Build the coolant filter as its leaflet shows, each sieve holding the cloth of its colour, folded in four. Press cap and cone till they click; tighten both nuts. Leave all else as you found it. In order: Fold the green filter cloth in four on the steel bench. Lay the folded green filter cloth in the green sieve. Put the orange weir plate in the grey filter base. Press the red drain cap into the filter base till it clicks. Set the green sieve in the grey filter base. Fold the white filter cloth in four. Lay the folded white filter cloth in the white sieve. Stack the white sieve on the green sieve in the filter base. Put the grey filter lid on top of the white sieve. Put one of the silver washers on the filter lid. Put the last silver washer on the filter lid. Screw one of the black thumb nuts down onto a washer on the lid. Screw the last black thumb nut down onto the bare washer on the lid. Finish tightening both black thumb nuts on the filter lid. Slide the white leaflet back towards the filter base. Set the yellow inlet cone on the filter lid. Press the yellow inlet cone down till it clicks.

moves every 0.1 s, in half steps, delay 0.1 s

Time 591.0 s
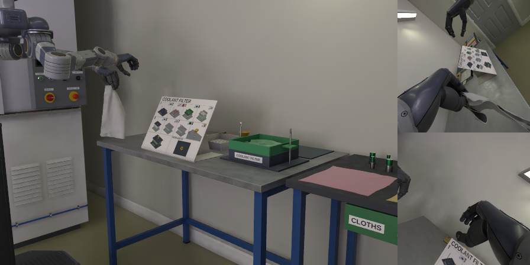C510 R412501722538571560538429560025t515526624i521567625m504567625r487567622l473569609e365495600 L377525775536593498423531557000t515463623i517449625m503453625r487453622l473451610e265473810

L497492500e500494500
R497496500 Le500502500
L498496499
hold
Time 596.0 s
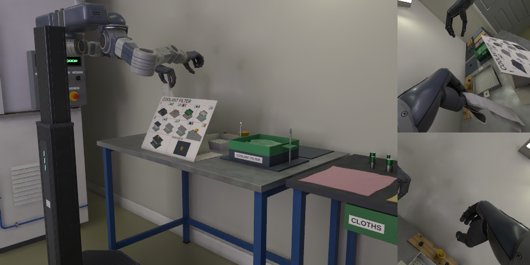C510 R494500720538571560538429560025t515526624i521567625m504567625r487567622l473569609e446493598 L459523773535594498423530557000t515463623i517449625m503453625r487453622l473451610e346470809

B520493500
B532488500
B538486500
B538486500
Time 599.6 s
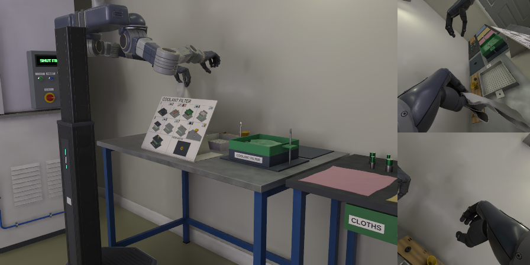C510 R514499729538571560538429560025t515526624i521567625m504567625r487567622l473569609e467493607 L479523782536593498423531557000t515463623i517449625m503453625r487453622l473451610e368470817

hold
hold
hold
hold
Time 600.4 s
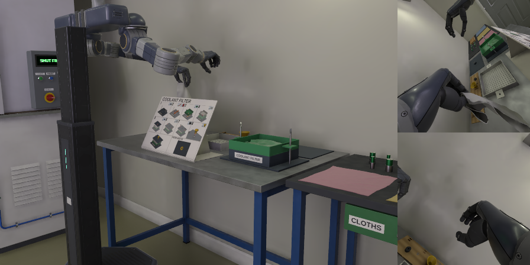C510 R514499729538571560538429560025t515526624i521567625m504567625r487567622l473569609e467493607 L479523782536593498423531557000t515463623i517449625m503453625r487453622l473451610e368470817

hold
hold
hold
hold
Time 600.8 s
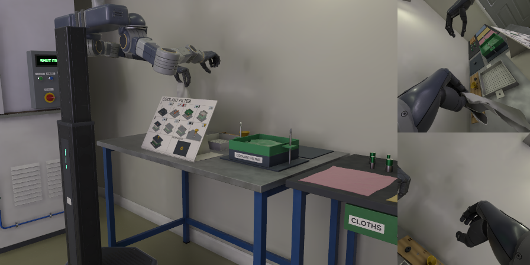C510 R514499729538571560538429560025t515526624i521567625m504567625r487567622l473569609e467493607 L479523782536593498423531557000t515463623i517449625m503453625r487453622l473451610e368470817

L494498501 B501499500
L492498501 B502497500
L489500501 B503496500
L487500500 B503495500
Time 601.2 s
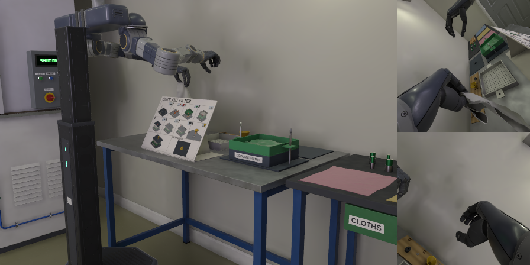C510 R514499729538571560538429560025t515526624i521567625m504567625r487567622l473569609e468493607 L479523782536593498423531557000t515463623i517449625m503453625r487453622l473451610e368470817

L484500500 B504494500
L482498503 B505493500
L479498504 B506493500
L478498502 B506492500
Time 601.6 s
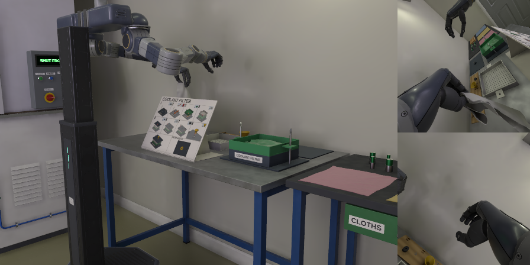C510 R518499728538571560538429560025t515526624i521567625m504567625r487567622l473569609e471493606 L479523782536593498423531557000t515463623i517449625m503453625r487453622l473451610e368470817

L475498506 B506490500
L473498504 B507489500
L472498503 B508489500
L472500503 B508489499
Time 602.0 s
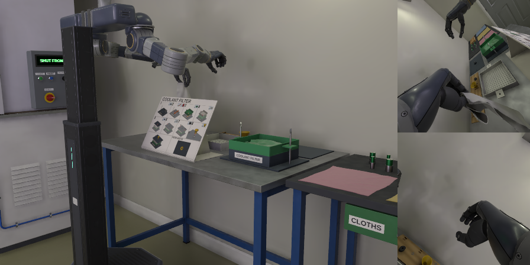C510 R522499727538571560538429560025t515526624i521567625m504567625r487567622l473569609e476493605 L479523782536593498423531556000t515463623i517449625m503453625r487453622l473451610e367470816

L469500506 B508488499
L467500507 B509487500
L465498505 B509487500
L466498504 B509487500
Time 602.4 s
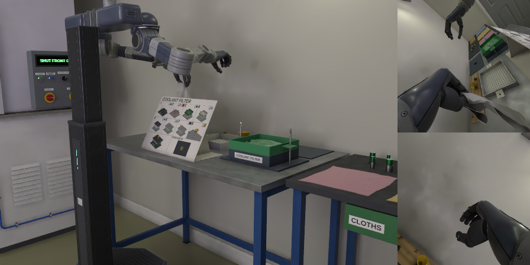C510 R529499726538571560538429560025t515526624i521567625m504567625r487567622l473569609e482493604 L479523782536593498423531557000t515463623i517449625m503453625r487453622l473451610e367470815

L467498507 B509487500
L467500507 B510486500
L467500507 B510486500
L465500505 B509487500
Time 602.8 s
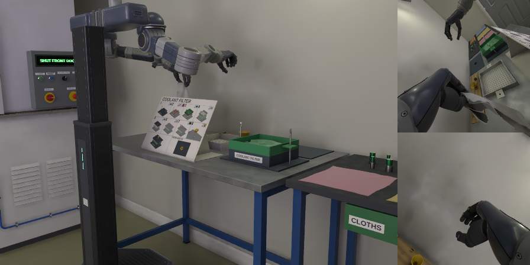C510 R536499724538571560538429560025t515526624i521567625m504567625r487567622l473569609e489493602 L479523782536593498424531557000t515463623i517449625m503453625r487453622l473451610e367471813

L467498507 B509487500
L465498505 B509487500
L468498505 B509487500
L471500505 B509488500
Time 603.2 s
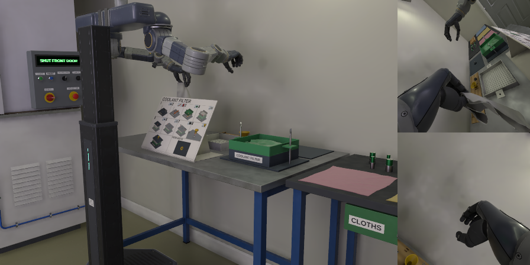C510 R544499722538571560538429560025t515526624i521567625m504567625r487567622l473569609e498493600 L479523782536593498424531557000t515463623i517449625m503453625r487453622l473451610e366472809

L471500505 B508488500
L471500505 B507489500
L473498504e476510491 B507490500
L475498503e476512491 B507491499
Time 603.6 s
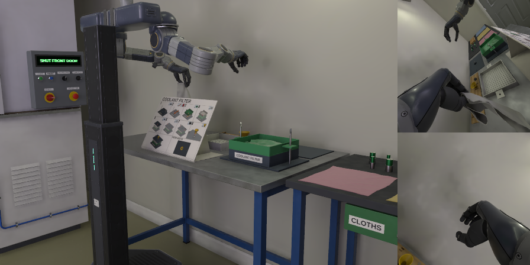C510 R549499721538571560538429560025t515526624i521567625m504567625r487567622l473569609e502493599 L479523782536593498424531557000t515463623i517449625m503453625r487453622l473451610e366473806

L476498504 B506491499
L481498505 B505492500
L483500502 B505493500
L484500500 B504494500
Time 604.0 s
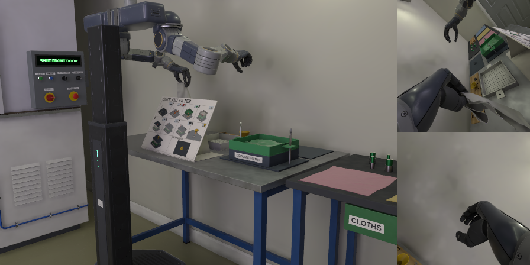C510 R554499720538571560538429560025t515526624i521567625m504567625r487567622l473569609e507493598 L479523782536593497424531557000t515463623i517449625m503453625r487453622l473451610e366475803

L486498502 B503496500
L489498501 B503497500
L490498500 B502497500
L494500501
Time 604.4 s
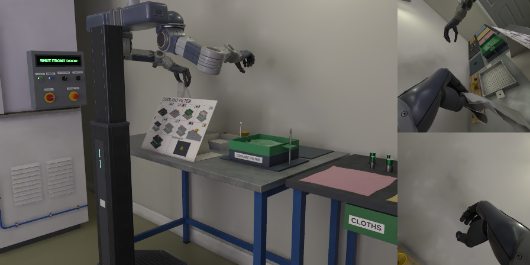C510 R557499719538571560538429560025t515526624i521567625m504567625r487567622l473569609e509493597 L479523782536593498424531557000t515463623i517449625m503453625r487453622l473451610e366475802

hold
hold
hold
hold
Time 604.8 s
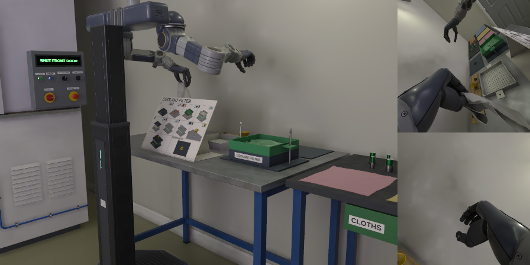C510 R557499719538571560538429560025t515526624i521567625m504567625r487567622l473569609e510493597 L479523782536593497424531557000t515463623i517449625m503453625r487453622l473451610e366475801

hold
hold
hold
hold
hold
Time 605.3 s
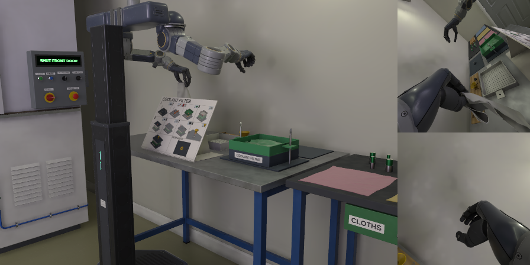C510 R557499719538571560538429560025t515526624i521567625m504567625r487567622l473569609e510493597 L479523782536593497424531557000t515463623i517449625m503453625r487453622l473451610e366475801

hold
hold
hold
hold
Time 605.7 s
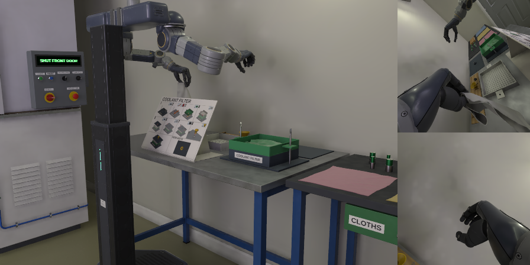C510 R557499719538571560538429560025t515526624i521567625m504567625r487567622l473569609e510493597 L479523782536593497424531557000t515463623i517449625m503453625r487453622l473451610e366475801

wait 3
L500500497
L507510491
L517520482
L521524481
L521524481
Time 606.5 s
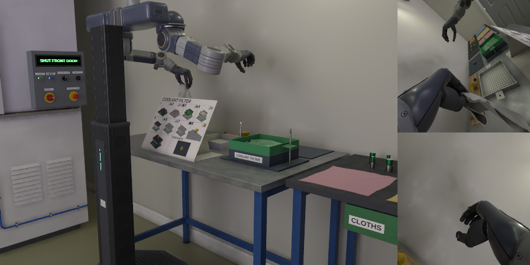C510 R557499719538571560538429560025t515526624i521567625m504567625r487567622l473569609e510493597 L482526779535593497424531557000t515463623i517449625m503453625r487453622l473451610e369476802

L519524479
L519522479
L519522479
L521522481
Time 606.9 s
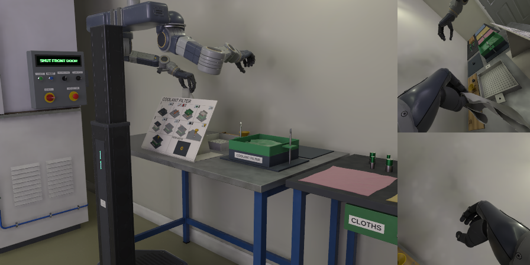C510 R557499719538571560538429560025t515526624i521567625m504567625r487567622l473569609e510493597 L487532775535593497424531557000t515463623i517449625m503453625r487453622l473451610e375476805

L521524481
L520524478
L519524477
L519524477
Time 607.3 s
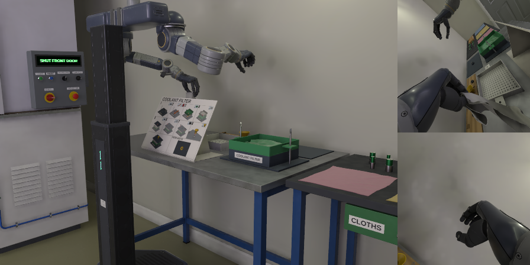C510 R557499719538571560538429560025t515526624i521567625m504567625r487567622l473569609e510493597 L492537771535593497424531557000t515463623i517449625m503453625r487453622l473451610e382477806

L519524477
L519522477
L520522475e537504504
L519524477
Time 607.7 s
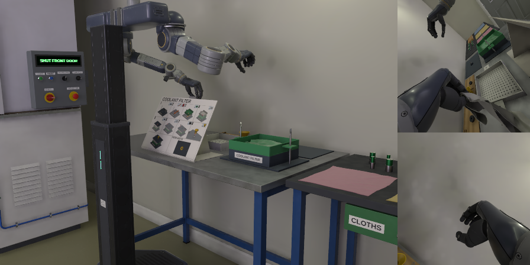C510 R557499719538571560538429560025t515526624i521567625m504567625r487567622l473569609e510493597 L497543766535593497424531557000t515463623i517449625m503453625r487453622l473451610e390477808

L519524477
L517522475
L517522475
L520522475
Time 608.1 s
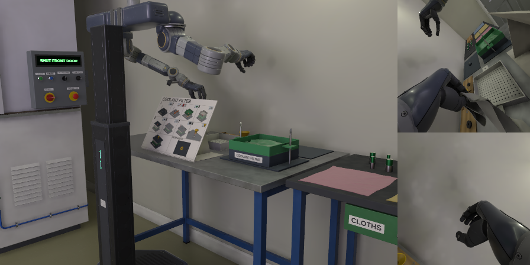C510 R557499719538571560538429560025t515526624i521567625m504567625r487567622l473569609e510493597 L501548761535593497424531557000t515463623i517449625m503453625r487453622l473451610e399477808

L521520473
L521516473
L521514473
L522514472
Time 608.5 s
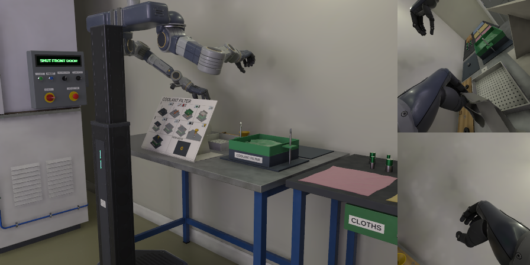C510 R557499719538571560538429560025t515526624i521567625m504567625r487567622l473569609e510493597 L507553755535593497424531557000t515463623i517449625m503453625r487453622l473451610e412472807

L522514472
L521514473
L521514473
L521514473
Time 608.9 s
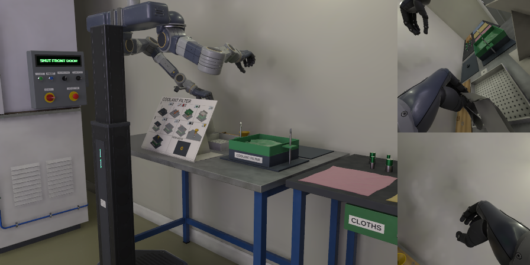C510 R557499719538571560538429560025t515526624i521567625m504567625r487567622l473569609e509493597 L512556749535593497424531557000t515463623i517449625m503453625r487453622l473451610e426467803

L521514473
L518512474
L510508485
hold
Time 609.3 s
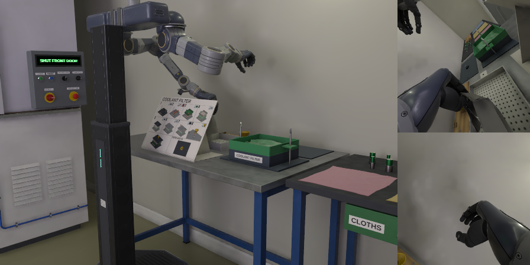C510 R557499719538571560538429560025t515526624i521567625m504567625r487567622l473569609e509493597 L517559744535593497424531557000t515463623i517449625m503453625r487453622l473451610e436466798

hold
L496498499
hold
hold
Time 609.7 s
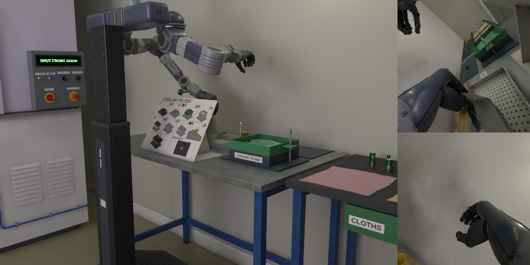C510 R557499719538571560538429560025t515526624i521567625m504567625r487567622l473569609e509493597 L517559743536593497424531557000t515463623i517449625m503453625r487453622l473451610e437466798

hold
L486482512
L474466523
L472460526
L472460526
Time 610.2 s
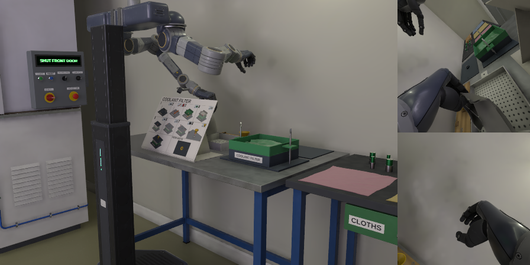C510 R557499719538571560538429560025t515526624i521567625m504567625r487567622l473569609e509493597 L514555747536593498424531557000t515463623i517449625m503453625r487453622l473451610e430463801

L472460526
L472462526
L473462524
L473462524
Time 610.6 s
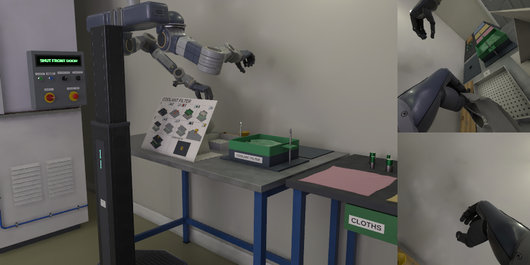C510 R557499719538571560538429560025t515526624i521567625m504567625r487567622l473569609e509493597 L509547752536593498424531557000t515463623i517449625m503453625r487453622l473451610e421461805

L473462524
L473462524
L473462524
L473462524
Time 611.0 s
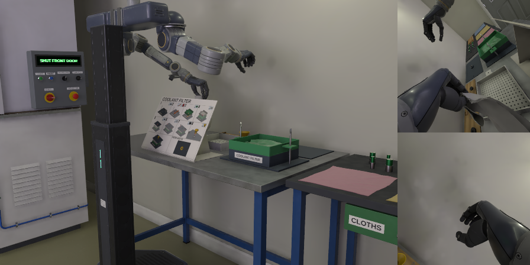C510 R557499719538571560538429560025t515526624i521567625m504567625r487567622l473569609e509493597 L504539758536593498424531557000t515463623i517449625m503453625r487453622l473451610e407461808

L469468526
L466474529
L466476529
L466476529e440526495
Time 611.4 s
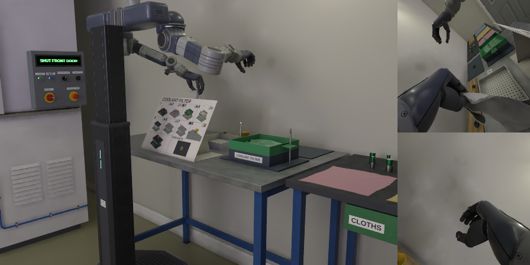C510 R557499719538571560538429560025t515526624i521567625m504567625r487567622l473569609e510493597 L497532764536593498424531557000t515463623i517449625m503453625r487453622l473451610e393464808

L466478529
L468478531
L466478529
L466476529
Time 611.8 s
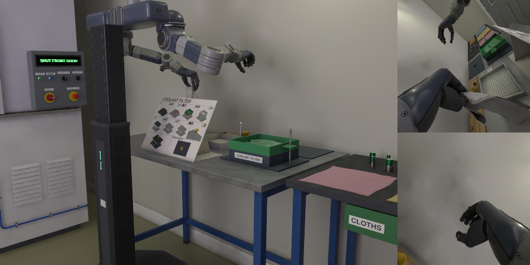C510 R557499719538571560538429560025t515526624i521567625m504567625r487567622l473569609e509493597 L490527771536593497424531557000t515463623i517449625m503453625r487453622l473451610e381468807

L466476529
L466478529
L466478529
L469478529
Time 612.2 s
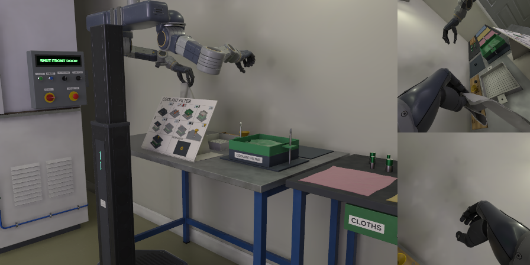C510 R557499719538571560538429560025t515526624i521567625m504567625r487567622l473569609e509492597 L482522778536593498424531557000t515463623i517449625m503453625r487453622l473451610e369469803

L481486518
hold
hold
hold
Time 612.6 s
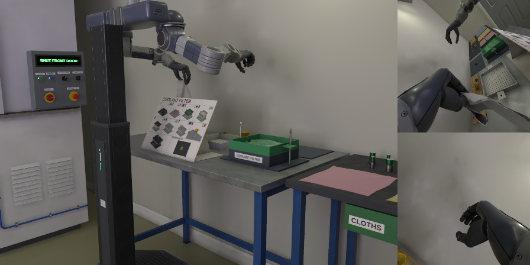C510 R557499719538571560538429560025t515526624i521567625m504567625r487567622l473569609e509492597 L479519782536593497424531557000t515463623i517449625m503453625r487453622l473451610e366470801

hold
hold
L500500497
hold
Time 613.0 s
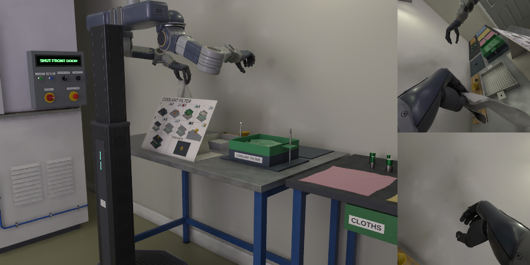C510 R557499719538571560538429560025t515526624i521567625m504567625r487567622l473569609e509493597 L479519782536593497424531557000t515463623i517449625m503453625r487453622l473451610e366469802

hold
hold
hold
hold
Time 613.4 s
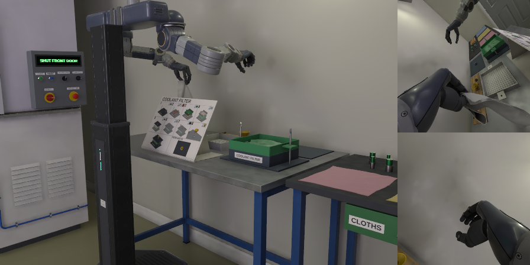C510 R557499719538571560538429560025t515526624i521567625m504567625r487567622l473569609e509493597 L480520781536593497424531557000t515463623i517449625m503453625r487453622l473451610e367469802

hold
hold
hold
hold
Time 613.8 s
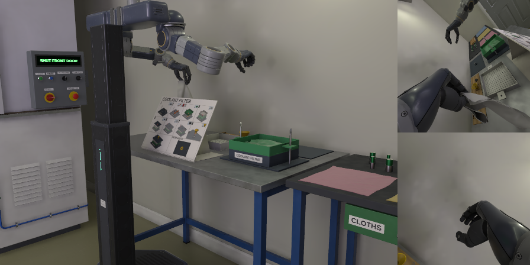C510 R557499719538571560538429560025t515526624i521567625m504567625r487567622l473569609e509493597 L480520781536593497424531557000t515463623i517449625m503453625r487453622l473451610e367469802

B498502500
B492510500
B484522500
B476532500
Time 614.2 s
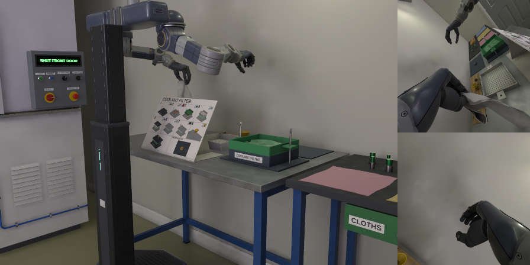C510 R556500719538571560538429560025t515526624i521567625m504567625r487567622l473569609e507492598 L479520781535594497423530557000t515463623i517449625m503453625r487453622l473451610e364469802

B469540500
B465545500
B465546500
B468542500
